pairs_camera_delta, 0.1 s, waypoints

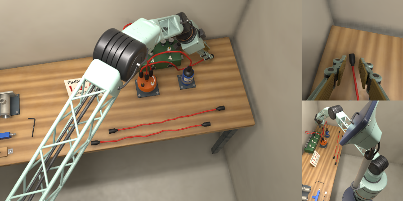R 277 -240 1570, 51 20 84, 22 91 -35, 38. Base. Camera 1438, 0 -37 -93

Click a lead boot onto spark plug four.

position x=+11 y=-2 z=+2 rotation rx=+1.4 ry=+8.3 rz=-3.3 | base forward=+0 left=+0 turn_left=+0.0
